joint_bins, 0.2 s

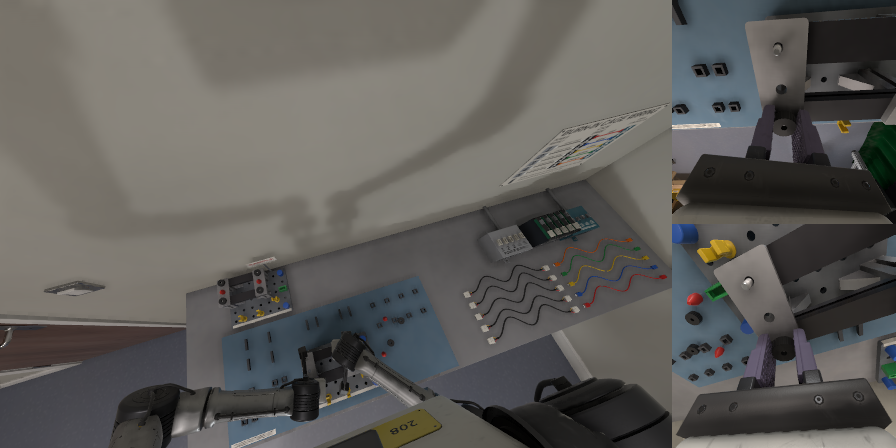R joints -22 5 -40 103 -10 -83 55, 161 -37 140, 0 0 -100, 24 97 0, 24. L joints 26 30 -114 111 14 -74 -88, 94 104 140, 0 0 -100, -26 -97 0, 23. Torso joints 743. Base. Camera 218 -18 1011, 41 -13 -90, -30 -95 0

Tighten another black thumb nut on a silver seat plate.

128 128 128 128 128 128 128 0 127 129 130 128 128 130 130 106 128 128 128 128
